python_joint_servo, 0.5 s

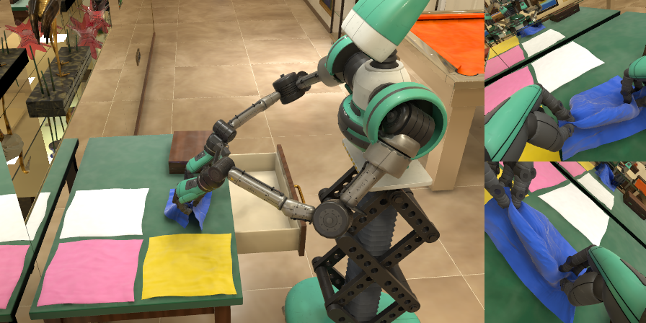R joints 48 41 -65 92 36 -56 47, 543 -141 833, -6 6 -100, 99 12 -5, 0, tips 15 50 119, 26 57 125, 4 60 123, -13 55 122, -27 57 110. L joints 37 14 -37 85 28 -62 33, 571 8 885, -4 -32 -95, -99 15 -1, 3, tips 15 -37 122, 22 -49 125, 4 -62 122, -12 -48 120, -27 -49 109. Torso joints 316. Base. Camera 530 1249 1806, -8 -84 -53, -100 9 0
right.servo_j([0.845, 0.715, -1.127, 1.602, 0.631, -0.981, 0.813])
right.gripper.move(0.000)
right.move_thumb(0.015, 0.050, 0.119)
right.move_index(0.026, 0.057, 0.125)
right.move_middle(0.004, 0.060, 0.123)
right.move_ring(-0.013, 0.055, 0.122)
right.move_little(-0.027, 0.057, 0.110)
left.servo_j([0.639, 0.250, -0.652, 1.481, 0.487, -1.089, 0.578])
left.gripper.move(0.003)
left.move_thumb(0.015, -0.037, 0.122)
left.move_index(0.022, -0.049, 0.125)
left.move_middle(0.004, -0.062, 0.122)
left.move_ring(-0.012, -0.048, 0.120)
left.move_little(-0.027, -0.049, 0.109)
torso.move(0.316)
base.move(0.000, 0.000, 0.000)

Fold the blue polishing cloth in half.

right.servo_j([0.870, 0.818, -1.041, 1.737, 0.762, -1.016, 0.792])
right.move_thumb(0.019, 0.072, 0.108)
right.move_index(0.020, 0.037, 0.117)
right.move_middle(0.004, 0.054, 0.121)
left.servo_j([0.662, 0.263, -0.668, 1.618, 0.427, -1.259, 0.644])
left.gripper.move(0.000)
left.move_thumb(0.020, -0.064, 0.108)
left.move_index(0.018, -0.027, 0.114)
left.move_middle(0.004, -0.060, 0.122)
left.move_ring(-0.012, -0.049, 0.119)
left.move_little(-0.028, -0.050, 0.109)
